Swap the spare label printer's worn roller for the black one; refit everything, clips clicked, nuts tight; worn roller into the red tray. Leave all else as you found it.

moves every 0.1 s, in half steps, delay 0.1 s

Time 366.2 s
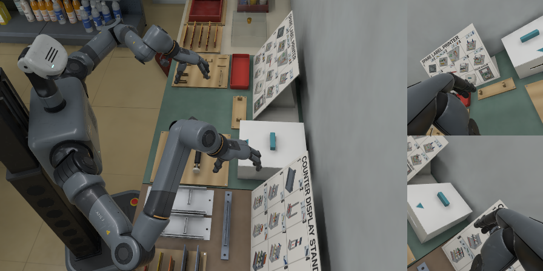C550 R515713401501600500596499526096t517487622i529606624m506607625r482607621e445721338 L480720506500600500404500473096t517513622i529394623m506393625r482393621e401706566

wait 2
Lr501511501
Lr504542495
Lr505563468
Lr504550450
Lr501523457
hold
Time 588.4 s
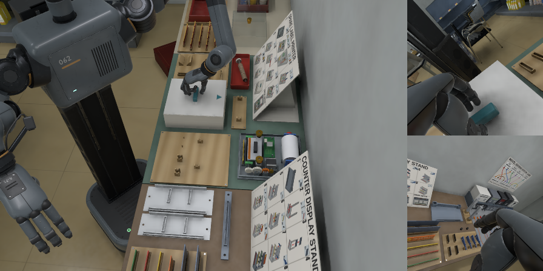C550 R415657332501600500565499424096t517487622i529606623m506607625r482607621e328664370 L482751517500600501600500490033t517478624i526428624m506429624r487459567e493631555

L499512502
L500506500
hold
hold
L502504501t500497500i500502500m500502500
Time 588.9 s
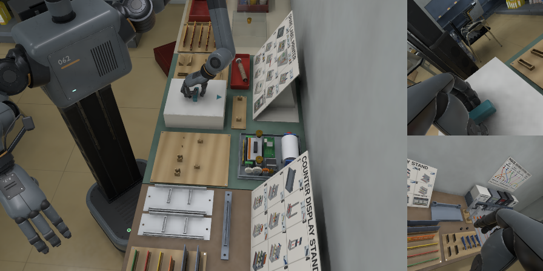C550 R414657332501600500565499424096t517487622i529606623m506607625r482607621e328664370 L482752517501600501600499491034t517479623i526428624m506429624r487459567e494631554

L500502500t500495500i500504500m500505500
hold
L500502500t500495500i500504500m500505500
Lt500495500i500504500m500505500
Lt500495500i500504500m500505500
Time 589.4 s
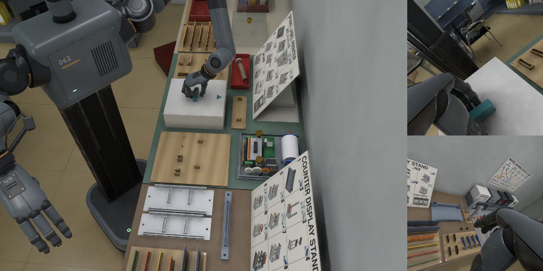C550 R414657332501600500565499424096t517487622i529606623m506607625r482607621e328664370 L482752517501600501600499491026t517476624i525433624m506435624r487459567e494631554

Lt500494500i500504500m500505500
Lt500493499i500504500m500499500
L499502502t500493499i500504500
L499502502499500502500t500493499i500502500
Lt500495500i500499500
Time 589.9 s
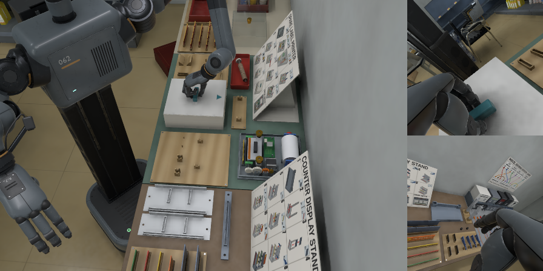C550 R414657332501600500565499424096t517487622i529606623m506607625r482607621e328664370 L482752517501600500600500490017t517471624i525438625m506436625r487459567e494631554

Lt500494499i500503499m500503499
L500502500t502481493i499511496m500510496r500500497
L500500500t504468486i499518494m500516493
L499482502t505465483i498520492m500516492r500500497
L499456502i498520492m500517492r500500497
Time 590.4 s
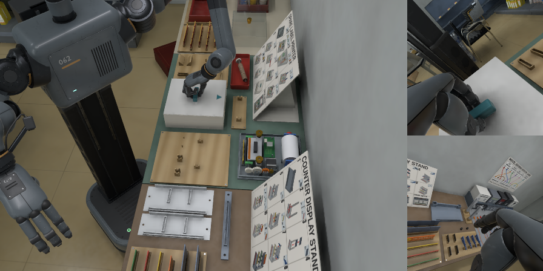C550 R414657332501600500565499424096t517487622i529606623m506607625r482607621e328664370 L482752517500600500600500490012t517467623i525439624m506438624r487459564e493631555

L498428499r500500497
L499410497500502500500r500500497
L505412489500514500500i498521492r500500497
L513428477502530501500
L527458458502558501500r500499497
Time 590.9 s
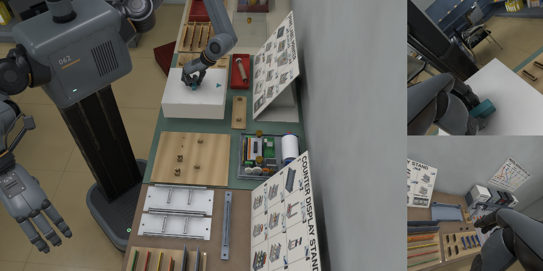C550 R414657333501600500565499424096t517487622i529606623m506607625r482607621e328664370 L483732516500600500599500483011t517467623i525439625m506439624r487459560e480625563

L540484438502584501500
L546496427500596500500
L545496424500600500500i498521491r500499499
L542496425500600500500
L541496426500600500500
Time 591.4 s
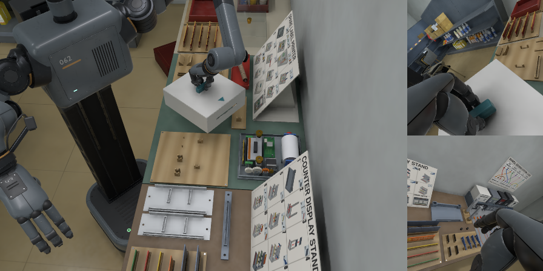C550 R415657332501600500565499424096t517487622i529606623m506607625r482607621e328664370 L493728499500600500556500417011t517467623i525439625m506439624r487458557e502633544

L543496428498600499500
L544496426498602499500e536508427
L543496428500600500500e526500438
L545496429500600500500e516498453
L543496428498600499500e508498471
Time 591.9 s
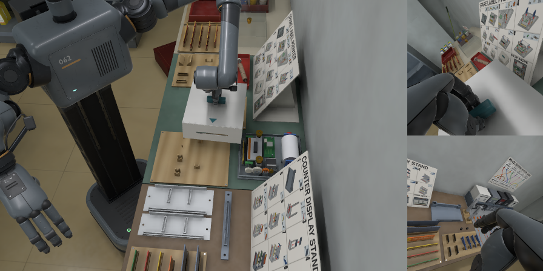C550 R415657332501600500565499424096t517487622i529606623m506607625r482607621e328664370 L505727479499600500467500406011t517467623i525439625m506439624r486458557e511635527

L542496429498600499500e503490482
L543496430498600499500
L546496430498600499500
L548494431497596501500
L554494435497590501500
